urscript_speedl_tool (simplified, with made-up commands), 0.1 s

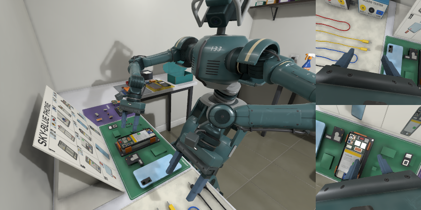R -143 398 577, -20 90 -39, -90 0 44, 52. L 52 371 273, -49 82 -28, -51 -1 86, 81. Base. Camera 454, -1 45 89, 100 2 0

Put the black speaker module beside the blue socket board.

right: speedl(in_tool([-0.035, 0.128, -0.013, 0.39, -0.27, -0.89]), a=5)
right: rq_move(134)
left: speedl(in_tool([0.000, 0.000, 0.000, 0.00, 0.00, 0.00]), a=5)
left: rq_move(67)
set_base([0.000, 0.000, 0.00])
